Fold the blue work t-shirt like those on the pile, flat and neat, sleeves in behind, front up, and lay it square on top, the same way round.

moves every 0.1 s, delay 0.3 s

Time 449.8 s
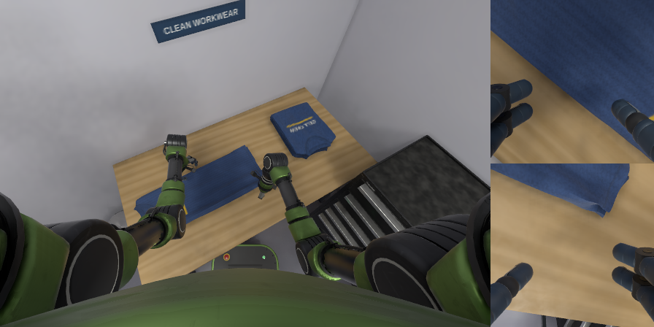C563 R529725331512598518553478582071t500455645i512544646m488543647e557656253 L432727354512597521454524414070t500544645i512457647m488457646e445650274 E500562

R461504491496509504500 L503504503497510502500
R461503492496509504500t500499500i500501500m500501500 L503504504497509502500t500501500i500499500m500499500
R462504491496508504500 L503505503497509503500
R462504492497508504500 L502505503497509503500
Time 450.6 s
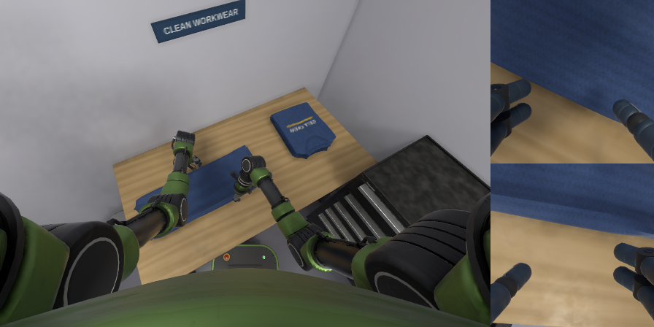C563 R502728325507600506570490571073t500454645i512545646m488545647e551654259 L433731357509599510435513425073t500546645i512455647m488456646e447647282 E500562

R466505492498507503500 L503505502498508502500
R467505492498507503500 L503505502498508502500
R469506492499506503500 L503504502498507502500
R470506492499506503500 L503504501499507502500
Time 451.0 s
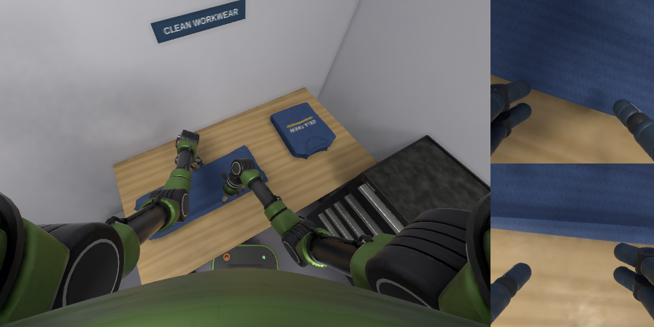C563 R490729322505600503576495565074t500454645i512545646m488545647e547653261 L434733358507600506427509432073t500546645i512455647m488456646e448645286 E500562

R471507493499505502500 L503504501499507502500
R472507493499505502500 L503504501499507502500
R473507494499505502500 L502504501499506502500
R475508494499505502500 L502504501499506502500
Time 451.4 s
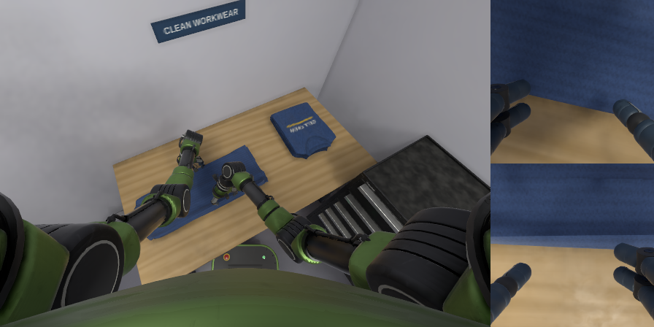C563 R478732320502600501581498559074t500454645i512545646m488545647e543652264 L435735359505600503421505439073t500546645i512455647m488455646e449643289 E500562

R476507495500505502500 L502503501499505502500
R478507494500504501500 L502503501499505502500
R479506495500504501500 L502502501499504502500
R482506495500503501500 L502502500499504502500
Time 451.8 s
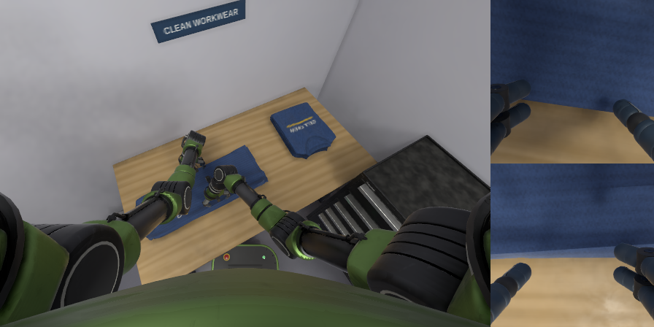C563 R469734318500600499584500554074t500454645i512545646m488545647e538650267 L435736360503600501416503445073t500546645i512455647m488455646e450642291 E500562

R488504496 L502501500500503501500
hold
hold
R501499499
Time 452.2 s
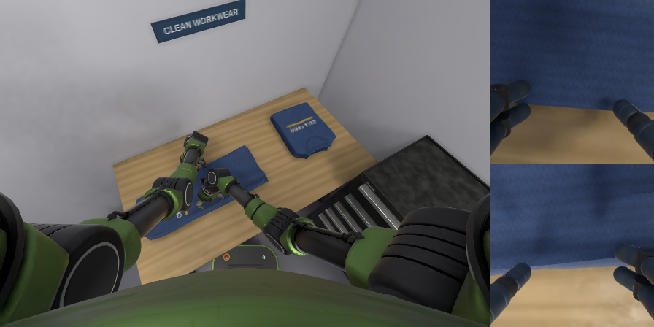C563 R461737316499600499587501549074t500454645i512545646m488545647e534649269 L436738361501600500414500450073t500546645i512455647m488455646e450641293 E500562

hold
hold
hold
hold
R502500500 L501498498
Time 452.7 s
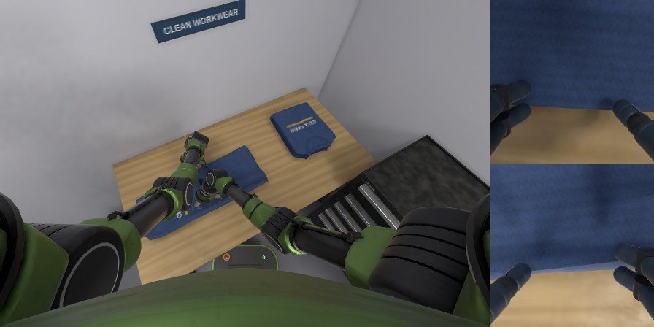C563 R459738316499600499587502549074t500454645i512545646m488545647e533648269 L436738361500600500413500451073t500546645i512455647m488455646e451641293 E500562

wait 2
R501499499
L501499499
hold
R500500499 L501500499
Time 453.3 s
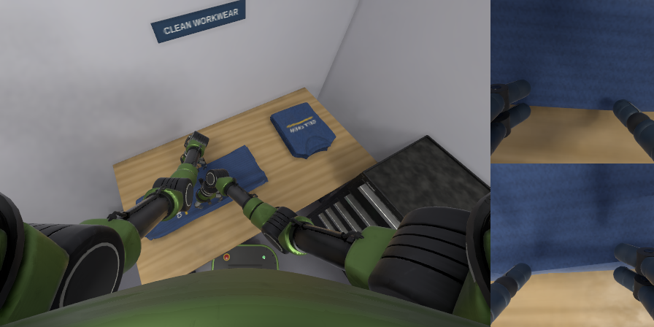C563 R460738316499600499587502549074t500454645i512545646m488545647e533648269 L436738360500600500413500451073t500546645i512455647m488455646e451641293 E500562

R500502499 L501502498
R499504499501500499500 L502504497
R499506499 L502506497
R499506499 L502506498
R500506499 L501506499
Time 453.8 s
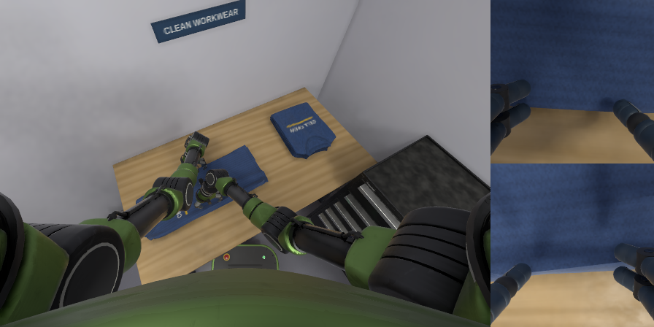C563 R460738316499600499587502549074t500454645i512545646m488545647e533648269 L436738360500600500413500451073t500546645i512455647m488455646e451641293 E500562

R501506499 L501505499
R501507499 L500506499
R501507499 L500506499
R501506499 L500506499
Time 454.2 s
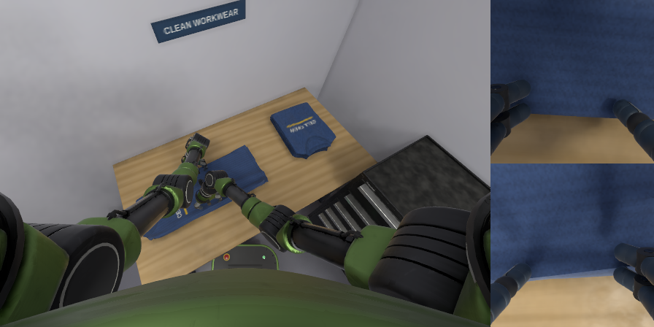C563 R459741316500600500587500549074t500454645i512545646m488545647e531647270 L437741360500600500413500451073t500546645i512455647m488455646e451640295 E500562

R501506499 L501505498
R501505499 L501505498
R501505499 L501503499
R501504499 L501503499
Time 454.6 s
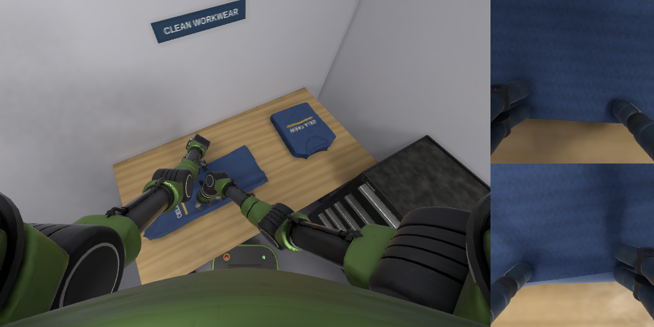C563 R459743316500600500587500549074t500454645i512545646m488545647e530646271 L436744360500600500413500451073t500546645i512455647m488455646e451637298 E500562

R501504499 L501502499
R501504499 L501502497e501477525
R501504499 Le501480520
R501503499m500501500
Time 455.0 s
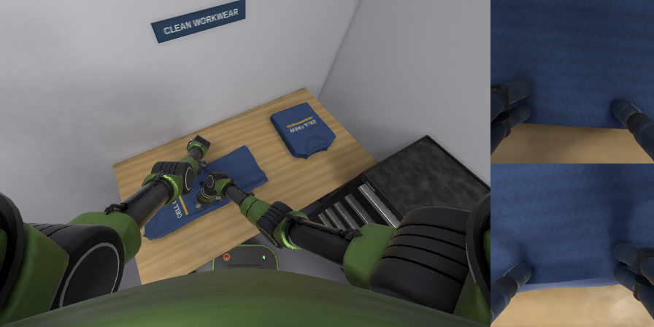C563 R459745316500600500587500549074t500454645i512545646m488545647e529646272 L436746360500600500413500451073t500546645i512455647m488455646e451634303 E500562

R501502499
hold
hold
hold
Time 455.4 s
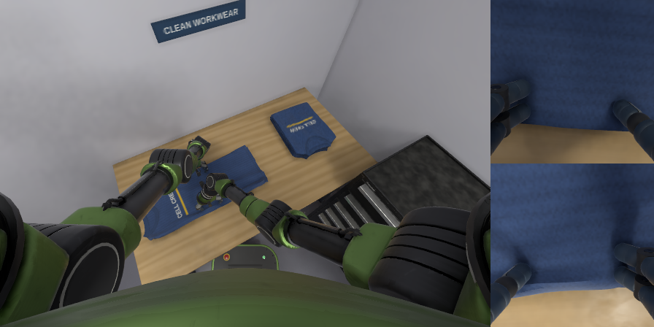C563 R459746316500600500587500549074t500454645i512545646m488545646e528645273 L436746360500600500413500451073t500546645i512455647m488455646e451627309 E500562

Rt500499500
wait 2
Le501491510
Ri500501501
L501498499e501491512
R501500499t500499501 Le501497505
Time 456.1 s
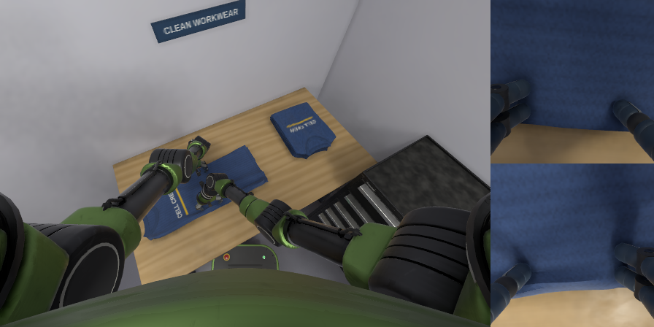C563 R459747316500600500587500549074t500454645i512545646m488545646e528645274 L436746360500600500413500451073t500546645i512455647m488455646e451627309 E500562

Rm500500501
Ri500501500
hold
hold
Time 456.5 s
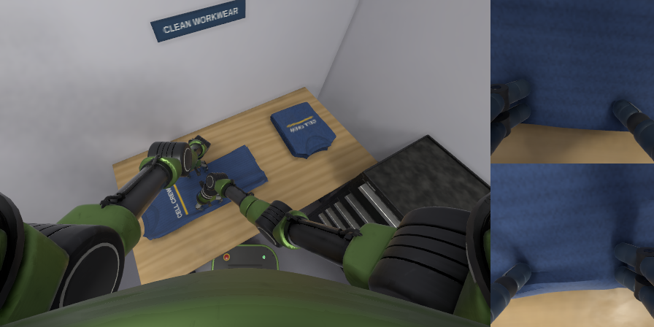C563 R459746316500600500587500549075t500454645i512545647m488545646e528645273 L436745360500600500413500451073t500546645i512455647m488455646e451623313 E500562

R501501499t500504499i500497499m500496499
Rt500509499i500493499m500493499e496493505 L500495498e500499499
Rt500512498i500490499m500490499e492486508 L500490498e500494499
Rt500509499e488477512 L500485499e500488499
Rt500506500i500494500m500493500e485472515 L501483498e501487498
Ri500495500m500494500e485472516 L501484498e501488498
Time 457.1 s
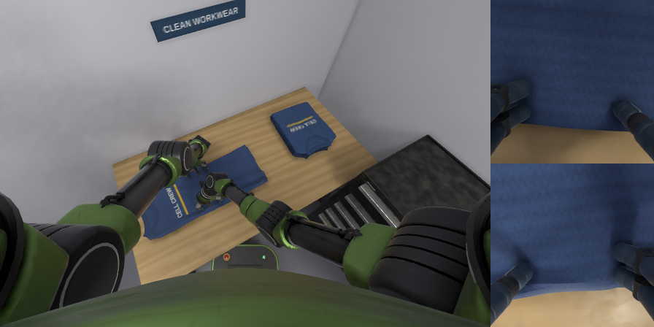C563 R459745316500600500587500549072t500455646i512544647m488544647e528645273 L437745360500600500413500451073t500546645i512455647m488455646e451622314 E500562

R501499498e488478513 L501488498e501492498
Rt500501500
hold
hold
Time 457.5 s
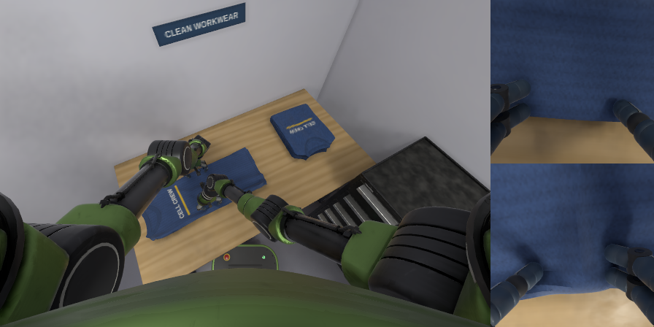C563 R459750316500600500587500549054t500465645i512536646m488536646e524642277 L436745360500600500413500451073t500546645i512455647m488455646e451622314 E500562

hold
hold
L500498499500500501500
L500498500
Rt500499500 L500497502
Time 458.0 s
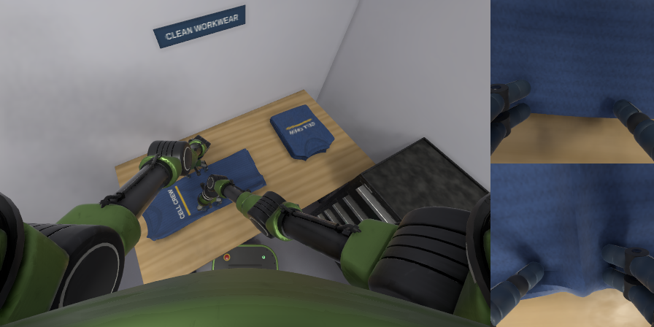C563 R459752316500600500587500549051t500466645i512534646m488534646e522640278 L437745360500600500413500451073t500546645i512455647m488455646e451623313 E500562

L500496503e499516486
L499493503e499519481
L499492501
L500489499
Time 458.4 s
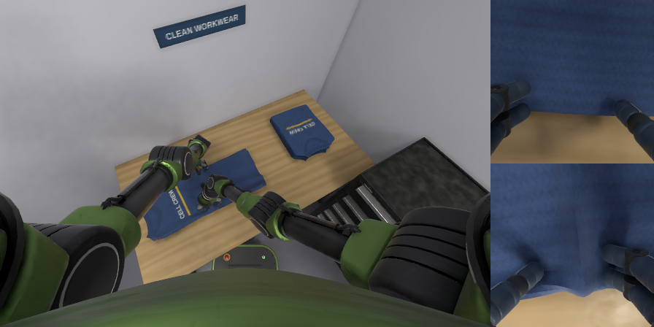C563 R459752316500600500587500549051t500465645i512534646m488534646e523641278 L436745361500600500413499451073t500546645i512455647m488455646e451625311 E500562

L501487497
L501485495
L502485494
L502487493
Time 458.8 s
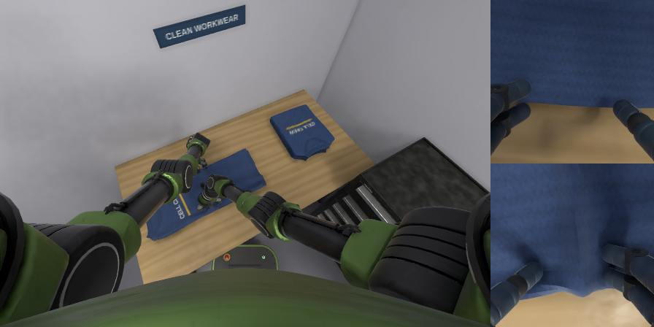C563 R459752316500600500587500549052t500465645i512534646m488534646e523641278 L436743362499600500413499451073t500546645i512455647m488455646e451633303 E500562

L502490494
hold
hold
hold
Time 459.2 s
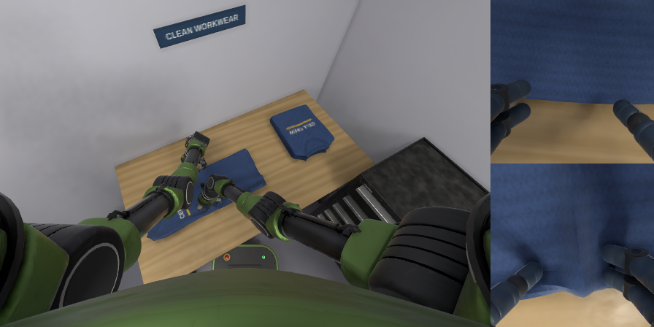C563 R459752316500600500587500549052t500465645i512534646m488534646e523641278 L436738360500600500413499451073t500546645i512455647m488455646e451640294 E500562

hold
L501500499
Re505509496 L501503499e500504502
Re511519490 L501508499e500509501
Re515529486 L501514499e499515501
Re516532486 L501517499e499518501
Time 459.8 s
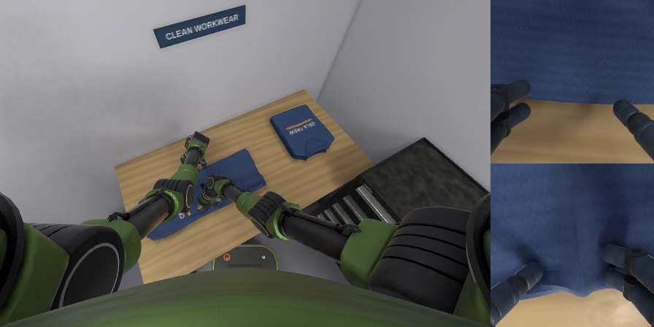C563 R459752316500600500587500549052t500465645i512534646m488534646e523641278 L436737360500600500413499451073t500546645i512455647m488455646e451642292 E500562

Re514532487 L500519499e499520502
Re512529489 L500519499e499520502
Re509525492 L500518499e499518502
Re507519494 L501514499e500513502
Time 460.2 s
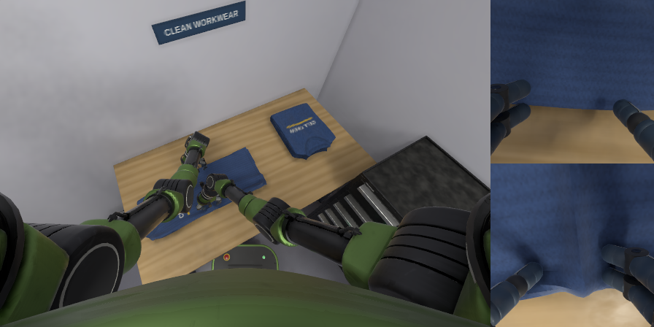C563 R459747316500600500587500549052t500465645i512534646m488534646e527644274 L436737360500600500413500451073t500546645i512455647m488455646e451642292 E500562

R501500499 L501508499e500508502
Le500503502
hold
hold
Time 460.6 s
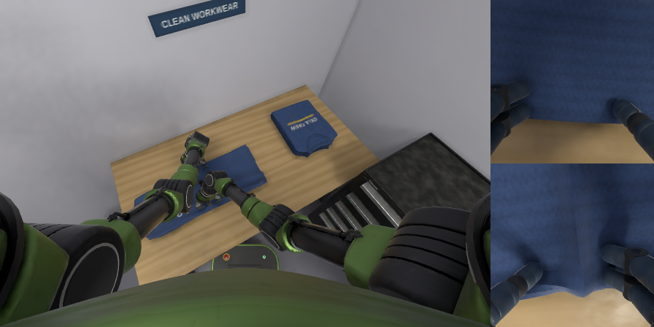C563 R459741316500600500587500549052t500465645i512534646m488534646e531647270 L436737360500600500413499451073t500546645i512455647m488455646e451642292 E500562

hold
R501501498i500500501m500500501 L500502500500500499500
R501502498 L499505501
Ri500501500m500501500 L499508501
L500509499
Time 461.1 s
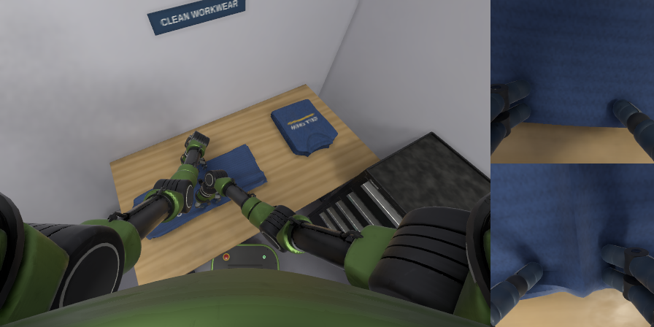C563 R459740316500600500587500549052t500465645i512534646m488534646e531647270 L436737360500600500413499451073t500546645i512455647m488455646e451642292 E500562

R502503499 L501507499501500500500
Rt500500501m500500501 L501506499
Ri500501501 Li500499500
L500503498
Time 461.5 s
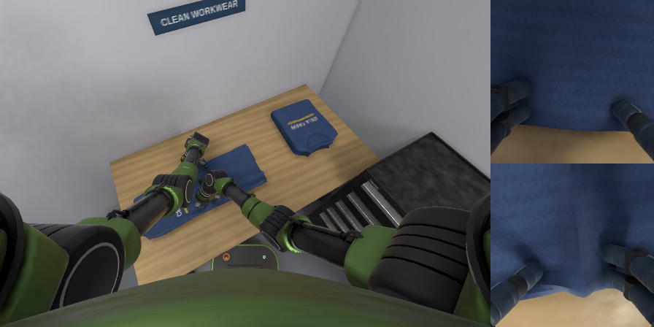C563 R459740316500600500587500549053t500465645i512534646m488534646e531647270 L436740361501600500413500451074t500546645i512455647m488455646e450640295 E500562

R501503499 L500502498m500499501
Rt500499500m500501501 Lt500497501i500501501m500501501
Lt500495500i500504500m500504500
Lt500489500i500508500m500509500
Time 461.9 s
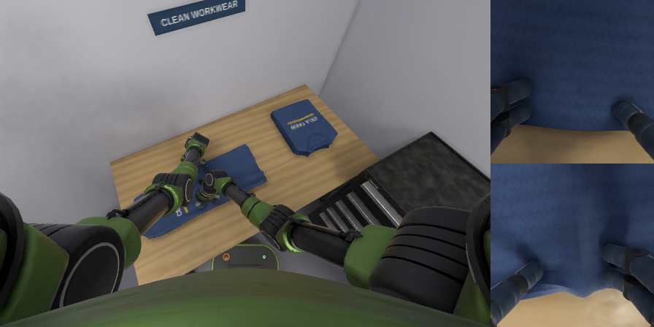C562 R459740317500600500587500549052t500465646i512534646m488534646e530647272 L436740362501600501413501451074t500547645i512456646m488455646e450639297 E500562

L500502498t500484498i500512499m500513499
Lt500484498i500513499m500513499
R502502499 Li500511499m500511499
Lt500493500i500508500m500508500
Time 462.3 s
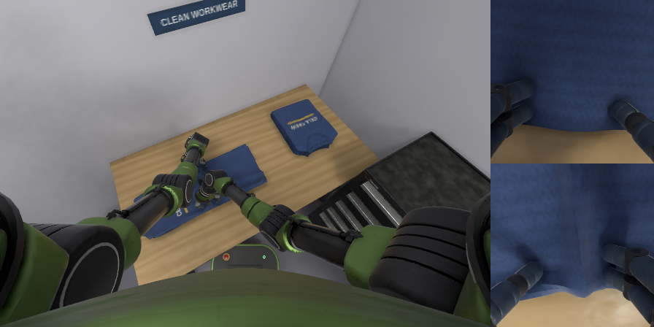C562 R459740317500600500587500549053t500464646i512534647m488534646e530647271 L436740361501600501413501451065t500542645i512459646m488459646e450640296 E500562

Lt500499500i500503500m500503500
Lt500505501i500497501m500497501
Lt500510501i500492501m500492501
R501503498 Lt500511502i500491501m500491501
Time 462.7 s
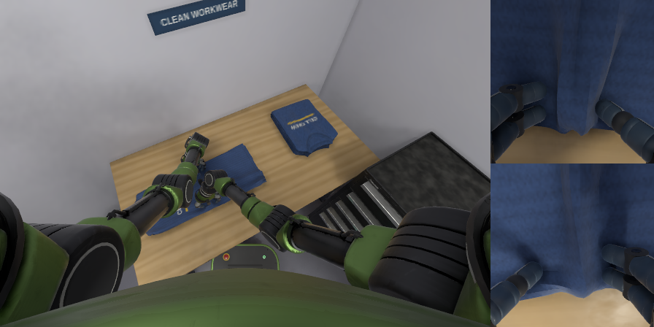C563 R459740316500600500587500549053t500464646i512534647m488534647e531647271 L436740361501600501413501451041t500529644i512470645m488470645e450640295 E500562

Ri500502501 Lt500510501i500491501m500491501
Rm500502501 Lt500508501i500492501m500492501
Lm500494501
Rt500500499 Lt500501501i500498501m500498501
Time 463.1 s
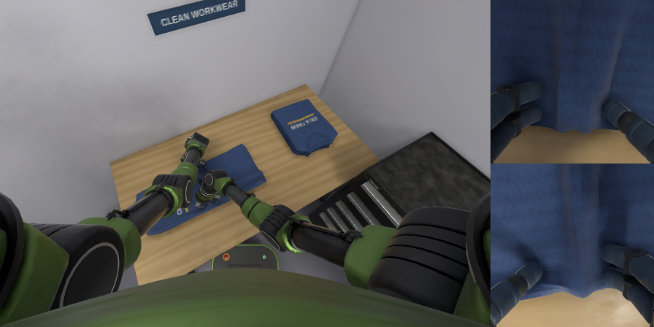C563 R459740316500600500587500549053t500464646i512534647m488534647e531647271 L436740361501600501413501451055t500537645i512465646m488465646e450640295 E500562

R502503499 Lt500493500i500505500m500505500
Ri500501500 Lt500482497i500514498m500514498
R502502499t500499500 Lt500472493i500521496m500522496
Rm500501500 Lt500475493i500521496m500521496
R502503499 Lt500485497
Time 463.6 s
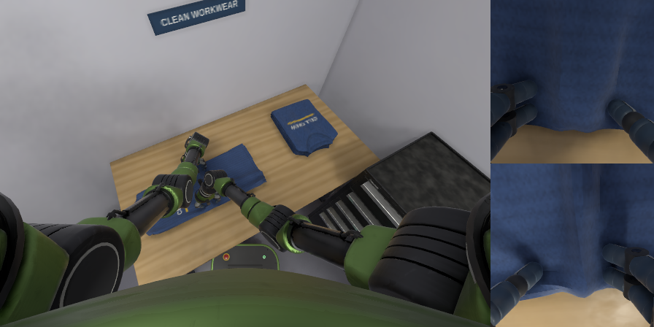C563 R459740316500600500587500549053t500465645i512535647m488535647e531647271 L436740361501600501413501451062t500540646i512461647m488461647e450640295 E500562

Lt500497501i500507500m500506500
L501501499t500502503i500502502m500501502
Rt500500501 Lt500504503i500500502
L500502499i500499502m500499502
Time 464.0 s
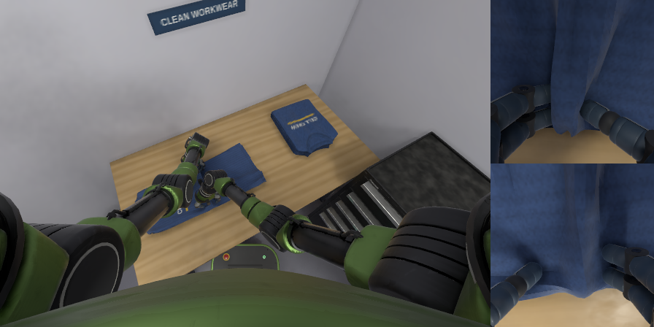C563 R459740316500600500587500549053t500464645i512534647m488534647e531647271 L436740361501600500413501451014t500514640i512482643m488482643e450640295 E500562

R502502499 Lt500503502
hold
Rt500502500i500499500m500499501
R501503499t500507499i500495500m500495500 L500502498t500505502i500496502m500496502
